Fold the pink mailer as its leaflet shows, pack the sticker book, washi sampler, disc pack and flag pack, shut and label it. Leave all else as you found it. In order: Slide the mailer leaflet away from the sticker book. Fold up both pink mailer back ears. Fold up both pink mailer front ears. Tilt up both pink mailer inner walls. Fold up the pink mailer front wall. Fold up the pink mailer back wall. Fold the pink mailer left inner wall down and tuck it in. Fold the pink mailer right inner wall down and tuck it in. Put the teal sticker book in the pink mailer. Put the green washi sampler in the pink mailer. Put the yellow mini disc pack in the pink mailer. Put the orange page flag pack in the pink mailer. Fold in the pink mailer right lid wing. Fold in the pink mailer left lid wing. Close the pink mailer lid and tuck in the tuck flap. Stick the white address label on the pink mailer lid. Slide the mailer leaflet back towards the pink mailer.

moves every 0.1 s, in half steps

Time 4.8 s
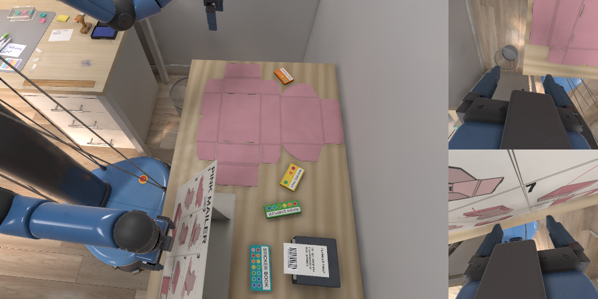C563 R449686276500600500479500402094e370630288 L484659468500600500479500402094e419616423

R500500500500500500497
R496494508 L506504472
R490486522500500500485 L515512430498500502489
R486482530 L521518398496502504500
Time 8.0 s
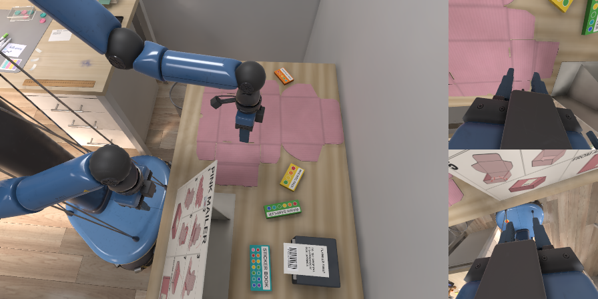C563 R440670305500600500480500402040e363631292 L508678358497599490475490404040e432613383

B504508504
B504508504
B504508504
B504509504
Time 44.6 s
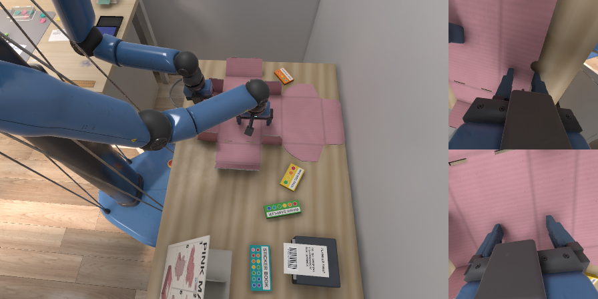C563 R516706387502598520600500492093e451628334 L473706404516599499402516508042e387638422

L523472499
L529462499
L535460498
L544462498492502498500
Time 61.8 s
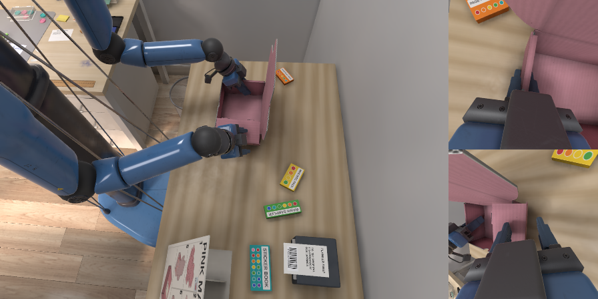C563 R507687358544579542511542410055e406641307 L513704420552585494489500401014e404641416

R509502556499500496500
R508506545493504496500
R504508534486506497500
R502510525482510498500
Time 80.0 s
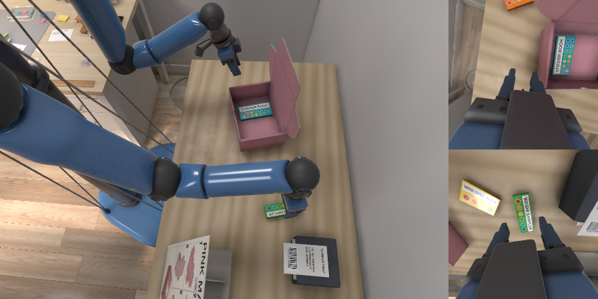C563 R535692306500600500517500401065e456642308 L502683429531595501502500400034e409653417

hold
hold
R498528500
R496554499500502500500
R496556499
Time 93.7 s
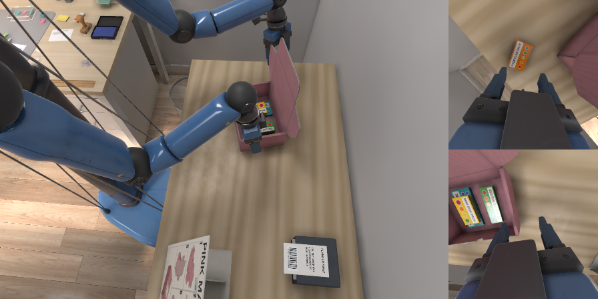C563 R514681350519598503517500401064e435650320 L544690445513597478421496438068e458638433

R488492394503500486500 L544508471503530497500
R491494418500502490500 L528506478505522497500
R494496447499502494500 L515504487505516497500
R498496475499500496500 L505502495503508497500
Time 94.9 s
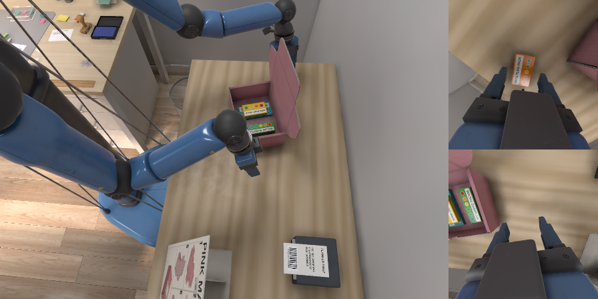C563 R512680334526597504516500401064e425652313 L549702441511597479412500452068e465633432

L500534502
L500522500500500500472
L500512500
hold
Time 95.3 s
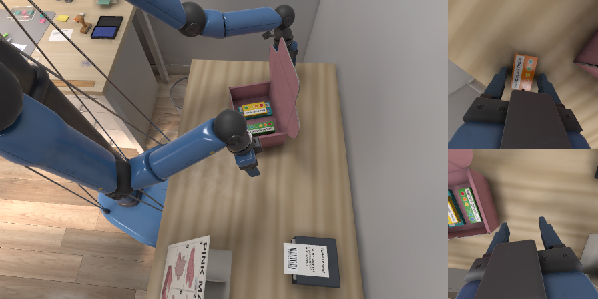C563 R512680334526597504516500401064e425652313 L549706441511597478412499452059e467632433

hold
L500500500
hold
hold
L500500500500500500495
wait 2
L498468501500496500500
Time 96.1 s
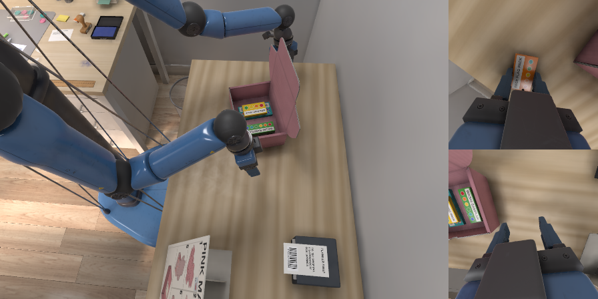C563 R512680334526597504516500401064e425652313 L548706442511597479412499452043e466633433

L495432503496492499500
L490406508491482496500
L481392512485470494500
L474382514483464492500
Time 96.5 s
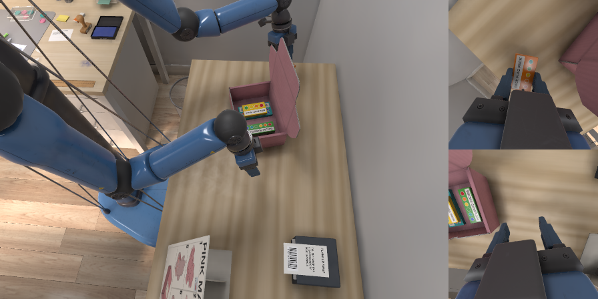C563 R512680334526597504516500401064e425652313 L546688443518595475420499440043e460637433

L471376511486464490500
L468376505486462489500
L466382498486462489500
L460398486488464489500
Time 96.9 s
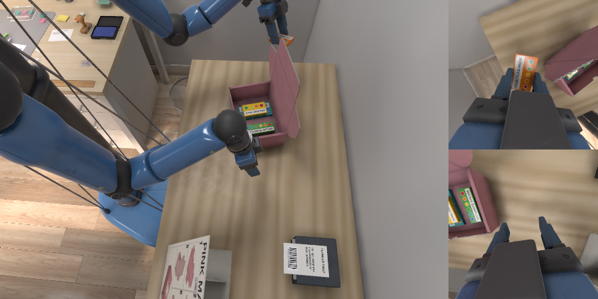C563 R512680334526597504516500401064e425652313 L539661445534590473440498420043e452641434

L457416473490468489500
L450442453494470490500
L443468437498472493500
L440492422499476498500
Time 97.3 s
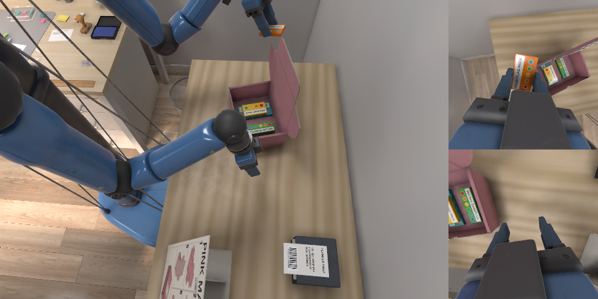C563 R512680334526597504516500401064e425652313 L528648435546586479460499408043e442647428

L444508415500478502500
L456524416501478506500
L469540414501478513500
L484554412501476515500
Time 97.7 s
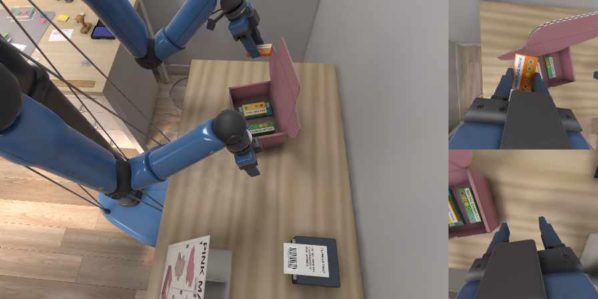C563 R512680334526597504516500401064e425652313 L518653416545589488477498403043e430651419

L495564410500476516500
L503570408502474519500
L508576405502472519500
L510578406502472517500
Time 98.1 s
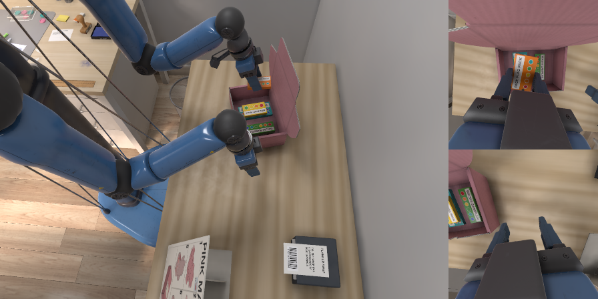C563 R512680334526597504516500401064e425652313 L519668396534594497498498400043e430651413

L511576410503474515500
L509562428501478513500
L506544448500484508500
L502522474499492504500
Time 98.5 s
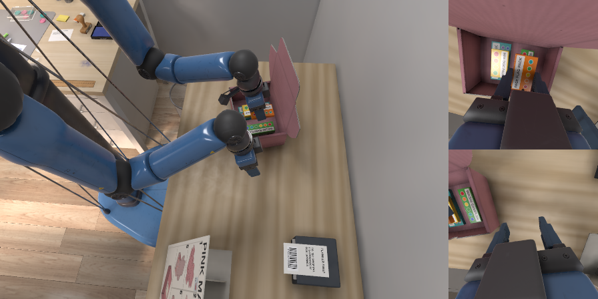C563 R512680334526597504516500401064e425652313 L521682379524597504515501401043e436649406

L500506492
hold
hold
hold
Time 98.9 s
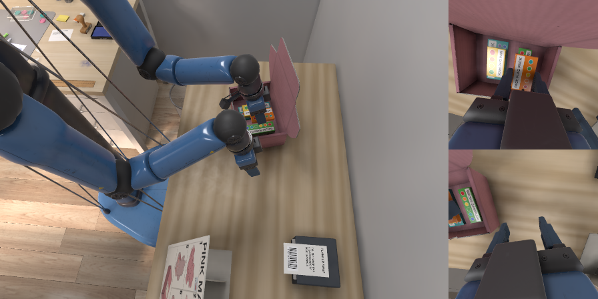C563 R512680334526597504516500401064e425652313 L521683378524597504516500401043e436649406

hold
L500536500
L502570500
L500572500
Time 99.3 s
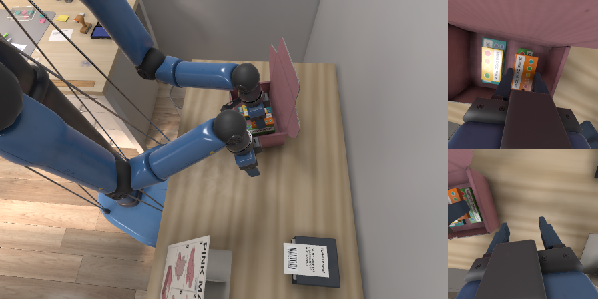C563 R512680334526597504516500401064e425652313 L521693378524597504516500401043e435649407

L498558500
L498540500
L500524500498498500516
L500514500
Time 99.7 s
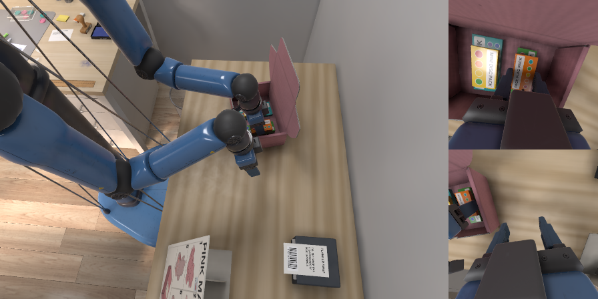C563 R512680334526597504516500401064e425652313 L521701378524597504517500401043e434650407

L500506502500500500500
hold
L500500500
hold
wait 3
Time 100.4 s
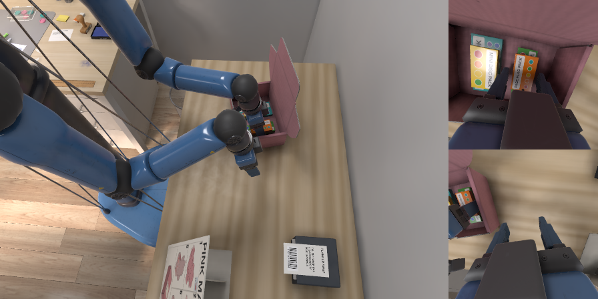C563 R512680334526597504516500401064e425652313 L521702378524597504517500401059e433650407

R525494506502474499500 L500468500
R553488513507448496500 L500440500
R567486514510436494500 L500442500
R570484515511430490497 L499458504
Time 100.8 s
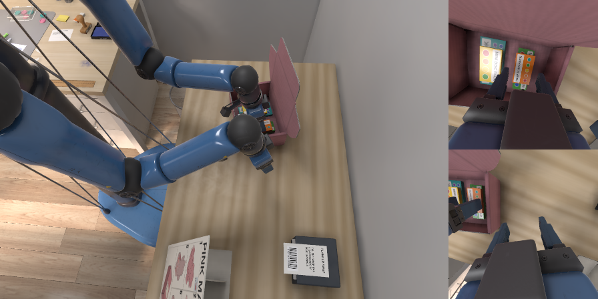C563 R521678336525595517547503412064e433651313 L521692378524597504517500401059e434649407

R572482515513428487500 L495474519
R572482515514428483500 L489486536501500502488
R570482515517430479500 L480488559501500504500
R570480517522432478500 L473482578499500506476
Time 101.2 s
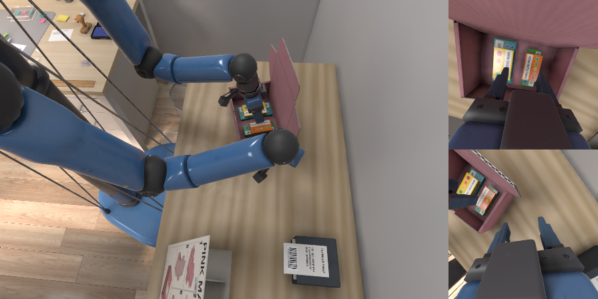C563 R538675340520589540587503450061e449645312 L518688386522597504517500401059e432650410

R568480516524434477500 L471480588499500506500
R566482516524438477500 L470482592501500506475
R560484514525444479500 L471486586
R553484513525450479500 L476492574501500504500
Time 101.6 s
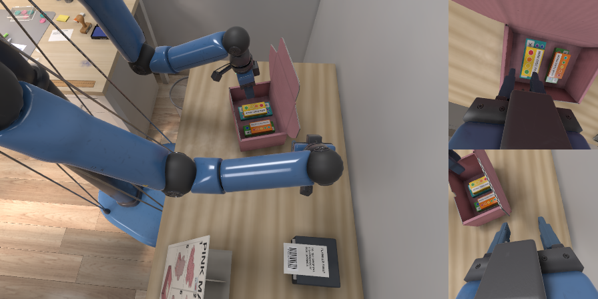C563 R552671344508577564600493496061e468634308 L512684406519598503516500401034e426652415

R541486510521462482500 L483500555
R527490507513474489500 L487504538500500502500
R514494503506486493500 L493502519
L497500505
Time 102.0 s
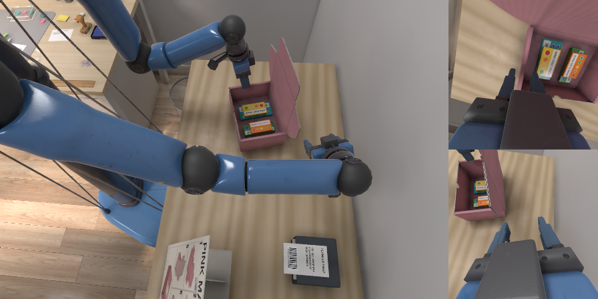C563 R559668345500568573597483516061e479624306 L509684415517599503516500401034e423652417

R498502500500500500500
hold
R500500500
L502504500500500500496
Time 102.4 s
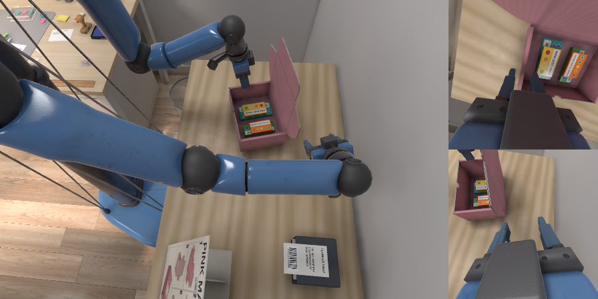C563 R559669345500568573597483516061e479623306 L509684415517599503516500401034e423652417

L500522500
L500544500500500500490
L500560500
L498560500
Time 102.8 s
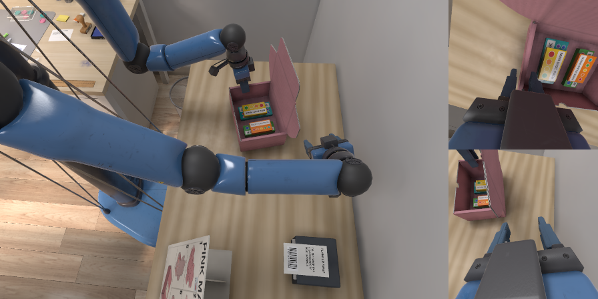C563 R559668345500568573597483516061e479623306 L509693415517599503516500401024e421653417

L498538500
hold
hold
L500498500500500500488
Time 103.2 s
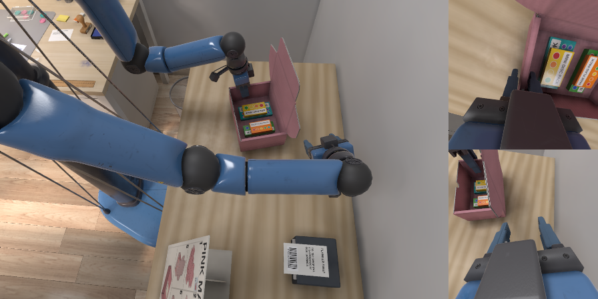C563 R559669345500568573597483516061e479624306 L509698415517599503516500401017e420653417

hold
L500500500500500500493
L500502500500500500493
L500502500500500500493
hold
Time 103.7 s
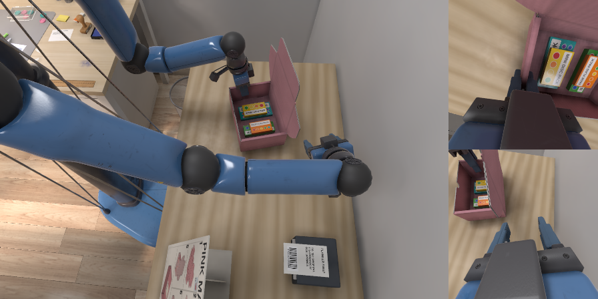C563 R559668345500568573597483516061e479623306 L509698415517599503516500401013e420653417

hold
R494500515 L500508500
R491500531 L500514500
R487500536
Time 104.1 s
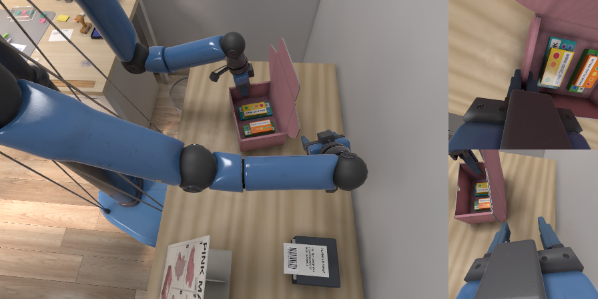C563 R557668349500568573597482516061e478625308 L509698415517599503516500401013e420653417

R486500534
R473502518
R458502502
R450500504
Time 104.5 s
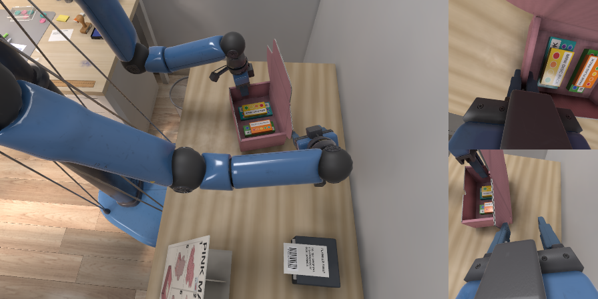C563 R550668352501569573597482516061e471631309 L509698415517599503516500401013e420653417

R447500516
R449500531
R456502545
R471502555
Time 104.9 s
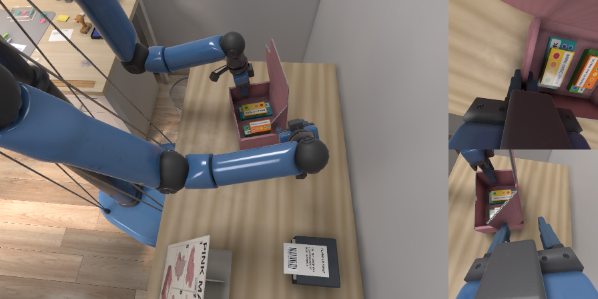C563 R539668361500569573597482516061e460640313 L509698415517598503516500401013e420653417

R484502560
R499500557
R508500551501500502478
R509504533500500510500
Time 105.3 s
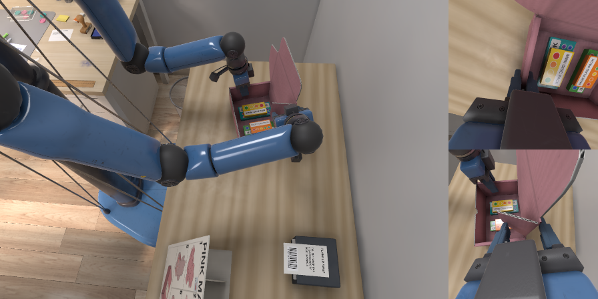C563 R538668371499568573597484516060e460639316 L509698415517598503516500401013e420653417

R501508515498500518460
R499508506497502522465
R499508504495502521461
R505506503497500514500
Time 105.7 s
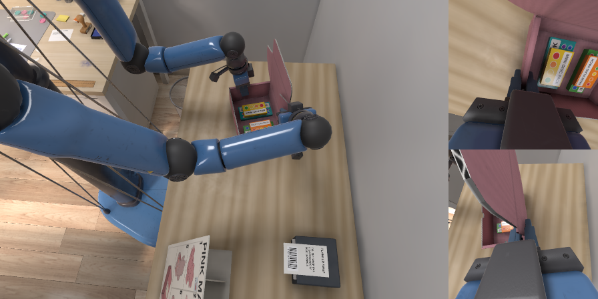C563 R538669372488569571599500516008e467634318 L509698415517598503516500401013e420653417

R512504503
R510504502
R508504502
hold
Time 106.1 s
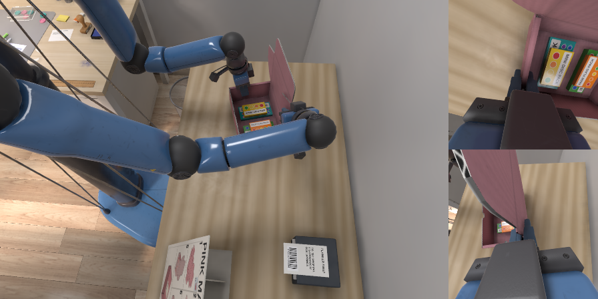C563 R539669372487569571599501517008e468633318 L509698415517598503516500401013e420653417

hold
L500508500
L500502500500500500517
L500500500
hold
